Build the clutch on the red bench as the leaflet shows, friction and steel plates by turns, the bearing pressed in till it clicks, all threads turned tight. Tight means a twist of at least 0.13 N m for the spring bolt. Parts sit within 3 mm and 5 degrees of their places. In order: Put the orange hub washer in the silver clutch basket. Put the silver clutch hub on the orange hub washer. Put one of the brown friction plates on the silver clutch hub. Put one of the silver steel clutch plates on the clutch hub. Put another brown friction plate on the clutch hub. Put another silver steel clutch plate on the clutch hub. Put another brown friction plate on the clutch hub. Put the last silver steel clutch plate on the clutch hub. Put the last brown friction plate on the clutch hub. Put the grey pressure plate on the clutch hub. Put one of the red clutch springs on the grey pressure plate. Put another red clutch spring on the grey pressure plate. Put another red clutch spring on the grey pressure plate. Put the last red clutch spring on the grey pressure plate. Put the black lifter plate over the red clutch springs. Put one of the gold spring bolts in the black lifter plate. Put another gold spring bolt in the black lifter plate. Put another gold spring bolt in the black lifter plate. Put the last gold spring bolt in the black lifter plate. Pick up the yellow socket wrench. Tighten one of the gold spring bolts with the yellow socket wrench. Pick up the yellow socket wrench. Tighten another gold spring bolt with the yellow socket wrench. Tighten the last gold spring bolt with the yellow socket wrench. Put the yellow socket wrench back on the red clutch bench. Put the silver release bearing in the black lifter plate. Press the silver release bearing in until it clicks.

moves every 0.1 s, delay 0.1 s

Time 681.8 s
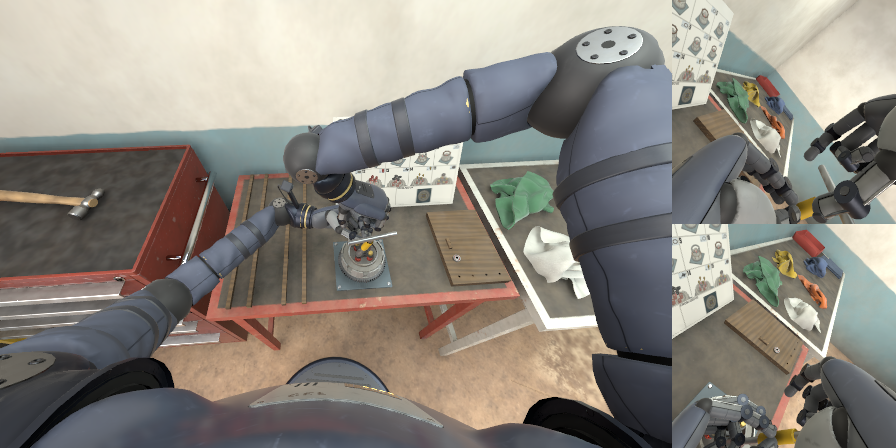C555 R515608328500600499599501514047t515504623i515590624m506543574r490541566l479539560e561530313 L516620327564500423423500436002t514465624i519453623m504443625r491469582l479461560e418616286

R499497500500490500500
R500492500500482500500
R501483500501486500500
R501477500501492500500e505482494
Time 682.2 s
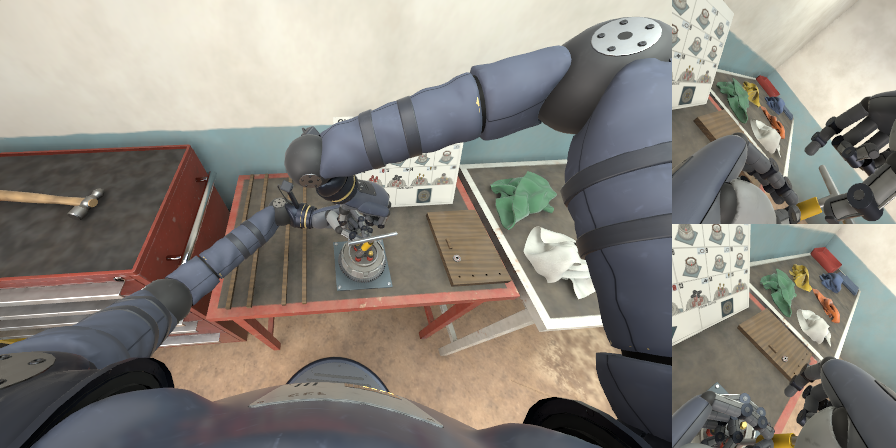C555 R515605328500600500595500530047t515504623i515590624m506543574r490541566l479539560e563527311 L516620327564500423423500436002t514465624i519453623m504443625r491469582l479461560e418616285

R500483500500479500500e509482493
R499494500500460500500e519487493
R500500500500451500500e528490492
R501500500500449500500
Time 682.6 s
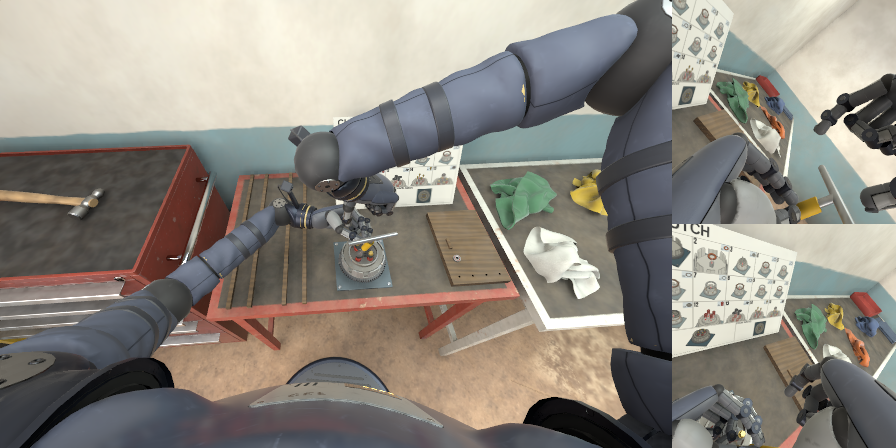C555 R515601329500600500570500572047t515504623i515590624m506543574r490541566l479539560e571521308 L516620327564500423423500436002t514465624i519453623m504443625r491469582l479461560e419616285

R501499500500449500500
R501500499500449500500e545498484
R500500499500449501500
R500500500500449501500e548505479
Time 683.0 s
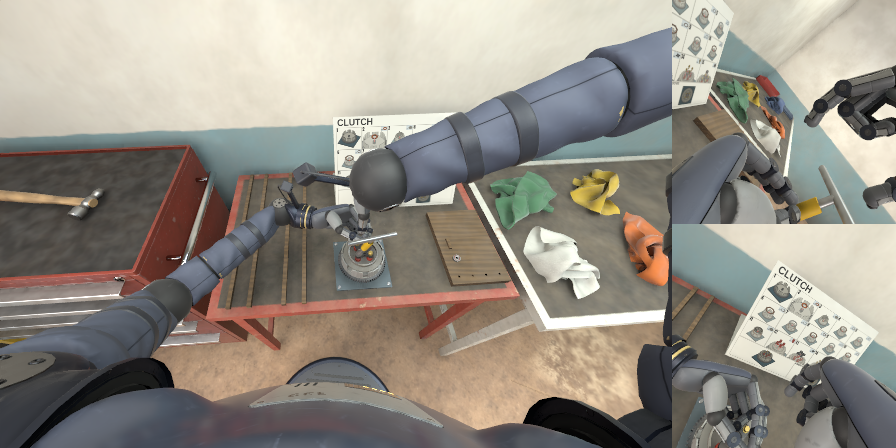C555 R515600328500600499501501600047t515504623i515590624m506543574r490541566l479539560e589520302 L516620327564500423423500436002t514465624i519453623m504443625r491469582l479461560e418616285

R501500500500449501500
R501500500500451501500e536503478
R500500500500458501500e521494482
R500499501500466501500
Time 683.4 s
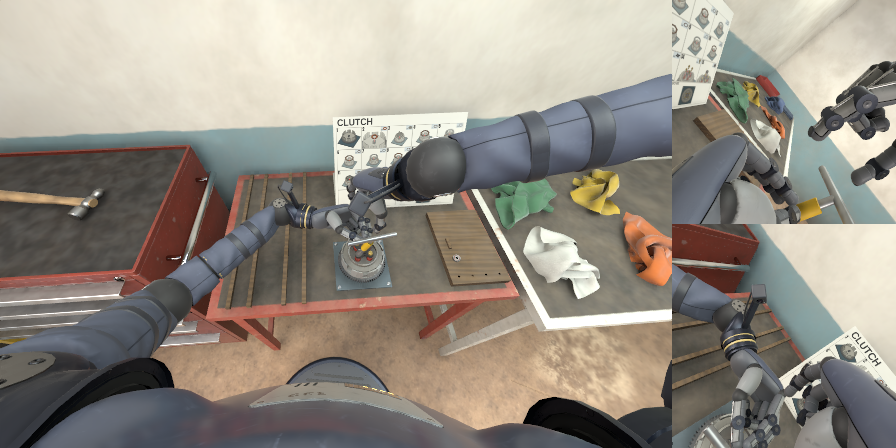C555 R514601328501600500436501577047t515504623i515590624m506543574r490541566l479539560e602520294 L516620327564500423423500436002t514465624i519453623m504443625r491469582l479461560e418616285

R499499501499470501500
R500500501500472501500
R500500502501473501500e511522502
R501500501500473500500e517541505
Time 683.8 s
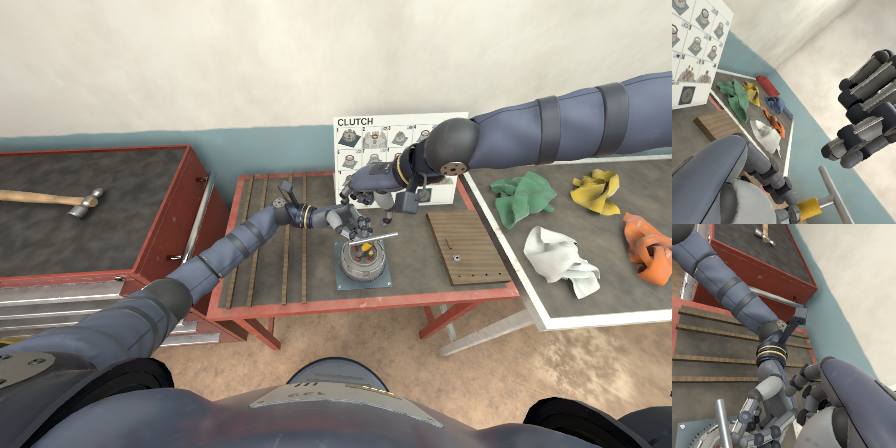C555 R515600329500600500410500544047t515504623i515590624m506543574r490541566l479539560e606522293 L516620327564500423423500436002t514465624i519453623m504443625r491469582l479461560e418616286

R501500500500472500500e513548507
R500500500500467500500e507554509
R500501500500459500500e495551514
R500501500500454500500
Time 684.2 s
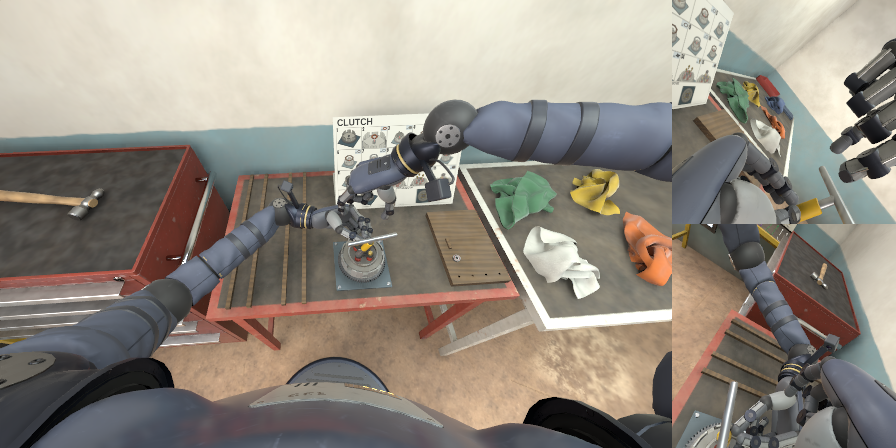C555 R515600328500600500400500497047t515504623i515590624m506543574r490541566l479539560e608543297 L516620327564500423423500436002t514465624i519453623m504443625r491469582l479461560e418616285

R500500500500450500500
R499504500500460500500
R499512500500480500500
R500517500e495507503
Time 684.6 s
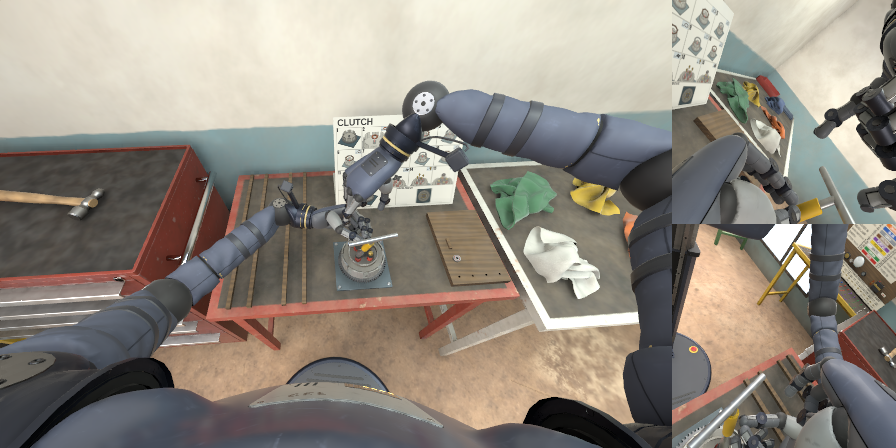C555 R515603328500600500416500446047t515504623i515590624m506543574r490541566l479539560e600551303 L516620327564500423423500436002t514465624i519453623m504443625r491469582l479461560e419616285

R501518499500499500500e497505502
R501514500500511500500e506502496
R500507501500532500500e522494486
R500501500501536500500e524491484
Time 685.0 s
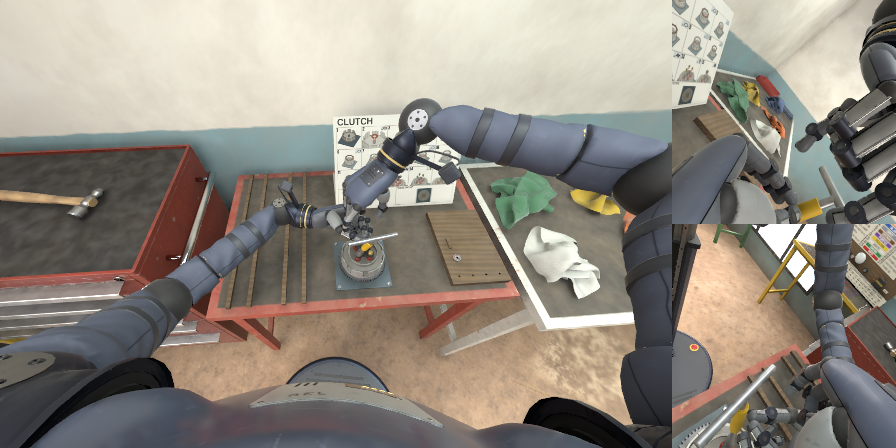C555 R515609329500600499404500471047t515504623i515590624m506543574r490541566l479539560e603552301 L516620327564500423423500436002t514465624i519453623m504443625r491469582l479461560e418616285

R500499498501520501500
hold
hold
hold
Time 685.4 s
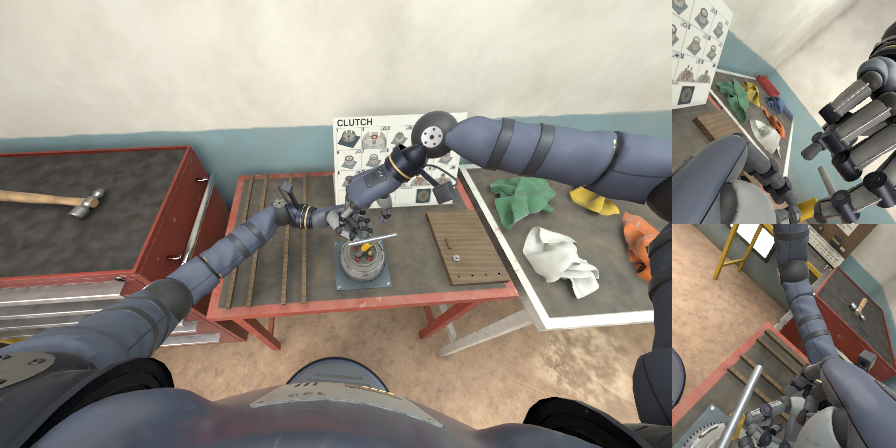C555 R515609329499600500402499481047t515504623i515590624m506543574r490541566l479539560e606551298 L516620327564500423423500436002t514465624i519453623m504443625r491469582l479461560e418616285

hold
R501499499
hold
R501500499500500499500
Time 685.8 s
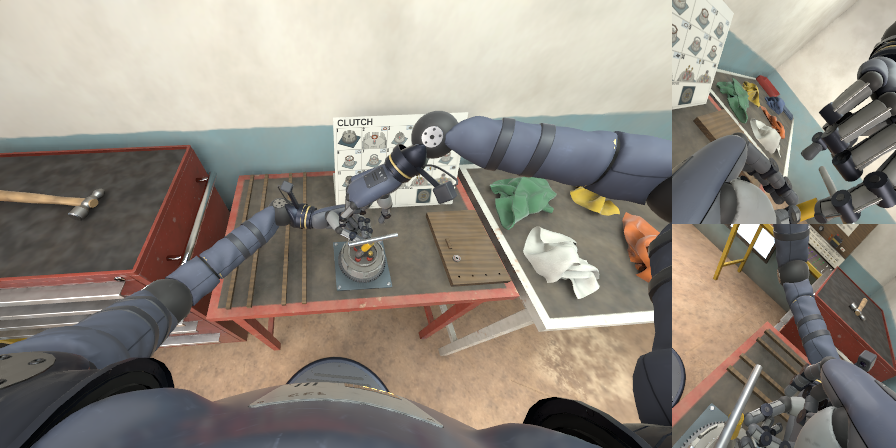C555 R515608329499600500402499481047t515504623i515590624m506543574r490541566l479539560e607551298 L516620327564500423423500436002t514465624i519453623m504443625r491469582l479461560e418616286

hold
hold
hold
R500499500500517500500
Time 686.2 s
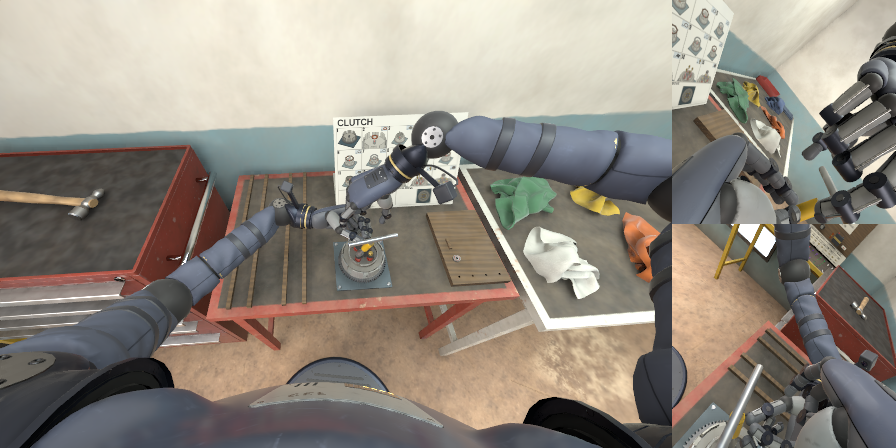C555 R515609328500600500402500481047t515504623i515590624m506543574r490541566l479539560e607550298 L516620327564500423423500436002t514465624i519453623m504443625r491469582l479461560e418616285

R500499500500530500500e513483489
R500499499500523501500
hold
hold
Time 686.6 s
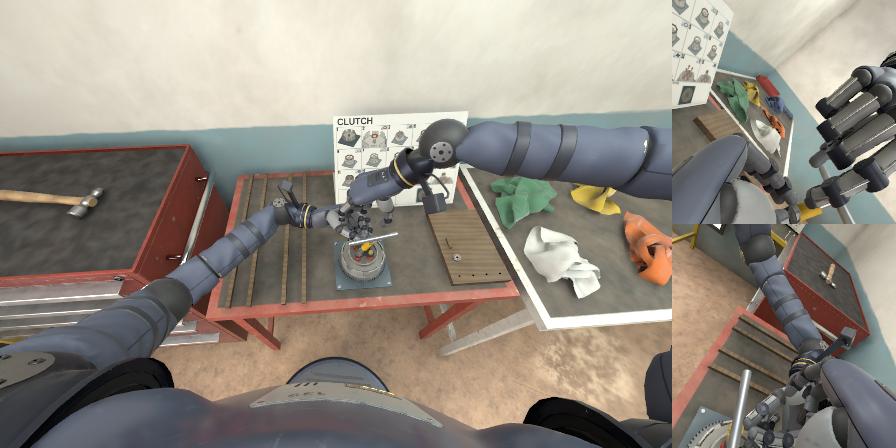C555 R515608328500600500401500511047t515504623i515590624m506543574r490541566l479539560e610545296 L516619327564500423423500436002t514465624i519453623m504443625r491469582l479461560e418616286

R500500501500500500500
R500500500500502500500
R500500500500514500500
R500500499500526500500
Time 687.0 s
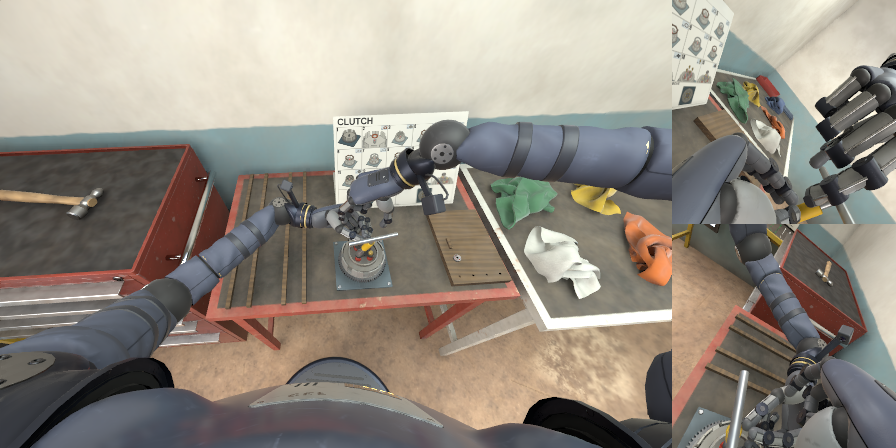C555 R515608328500600499402500519047t515504623i515590624m506543574r490541566l479539560e610544295 L516619327564500423423500436002t514465624i519453623m504443625r491469582l479461560e418616285

R500499500500524500500
hold
R500500500500503500500
R500500500
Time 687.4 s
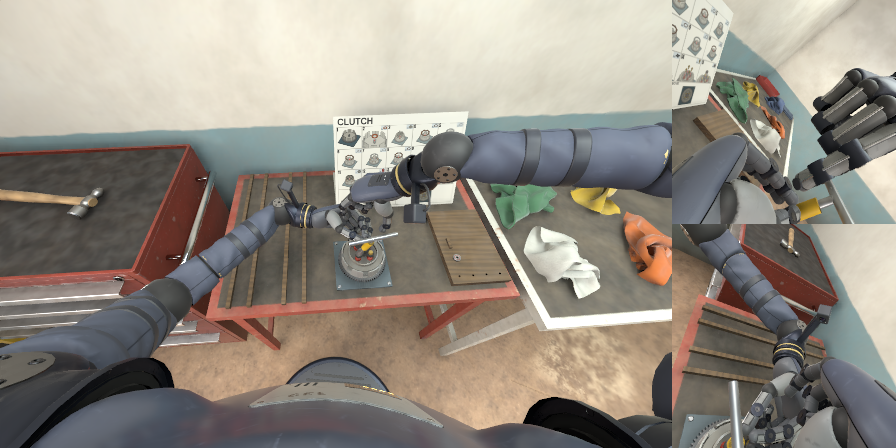C555 R515608328500600500408500539047t515504623i515590624m506543574r490541566l479539560e611541294 L516619327564500423423500436002t514465624i519453623m504443625r491469582l479461560e418616286

hold
hold
R500500499500509500500e500502500
R500500500500522499500e503516500
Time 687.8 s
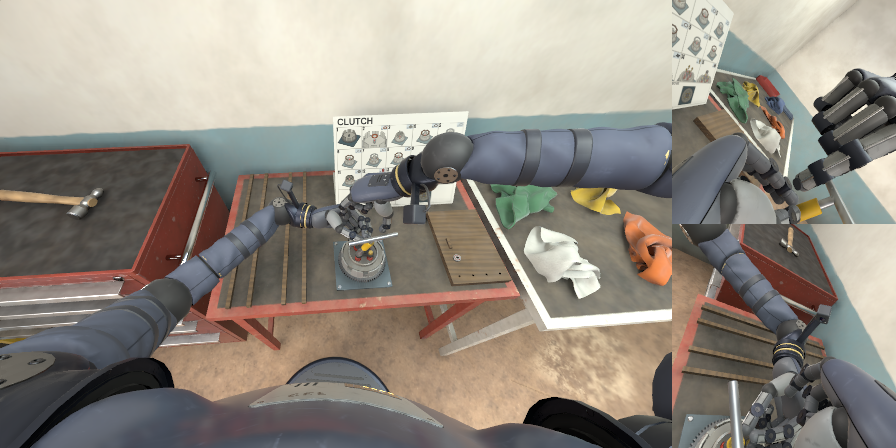C555 R515608328500600500410500544047t515504623i515590624m506543574r490541566l479539560e611541294 L516619327564500423423500436002t514465624i519453623m504443625r491469582l479461560e418616286

R500500500500526500500
R500500501500517501500
hold
hold
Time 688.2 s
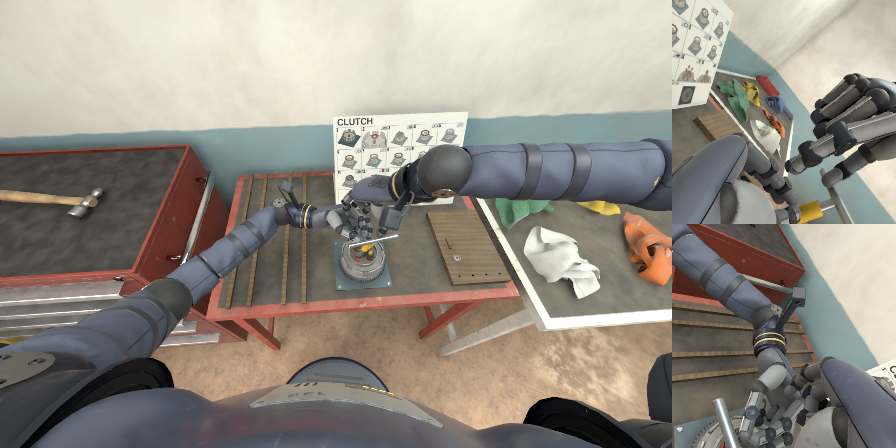C555 R515608329499600500424500565047t515504623i515590624m506543574r490541566l479539560e611546294 L516619327564500423423500436002t514465624i519453623m504443625r491469582l479461560e418616285

hold
hold
R500500499500516499500
R500500499500530499500
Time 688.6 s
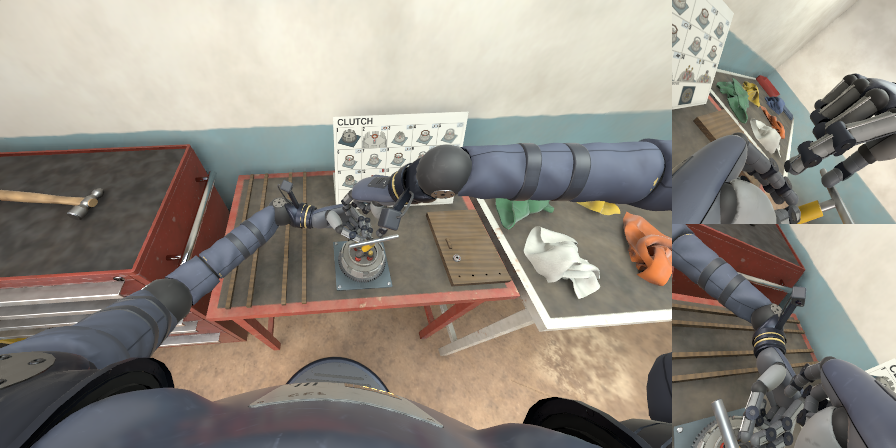C555 R515608328500600499434501575047t515504623i515590624m506543574r490541566l479539560e610546295 L516619327564500423423500436002t514465624i519453623m504443625r491469582l479461560e418616285

R499499500501524500500
hold
hold
hold
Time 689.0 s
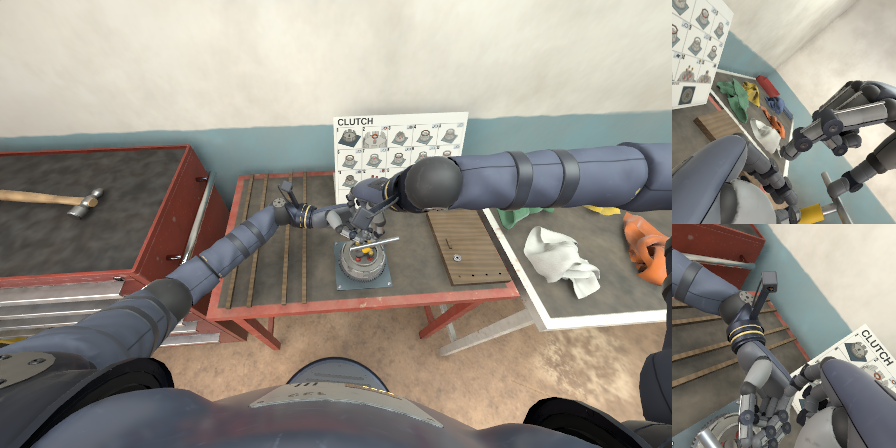C555 R515608329500600500446500584047t515504623i515590624m506543574r490541566l479539560e608547297 L516619327564500423423500436002t514465624i519453623m504443625r491469582l479461560e418616285

R501501499499516500500
R500500499499530500500
R498499500500523500500
R498499500501509500500
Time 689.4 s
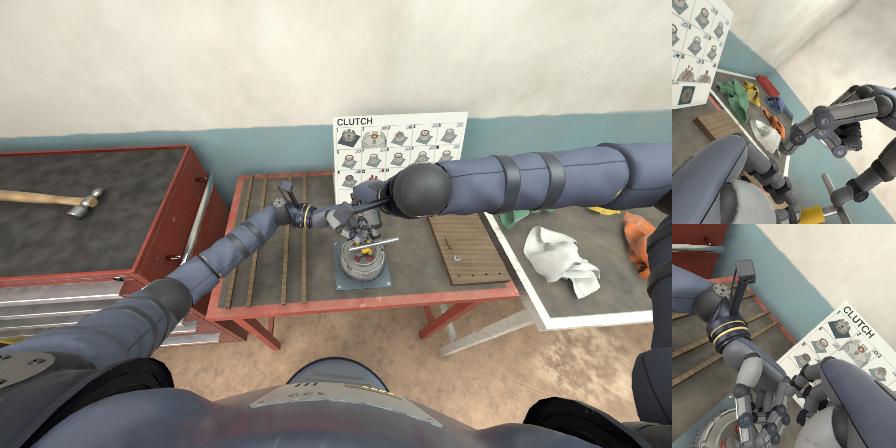C555 R515608328499600499471500596047t515504623i515590624m506543574r490541566l479539560e603549301 L516619327564500423423500436002t514465624i519453623m504443625r491469582l479461560e418616285

hold
hold
hold
R500500500
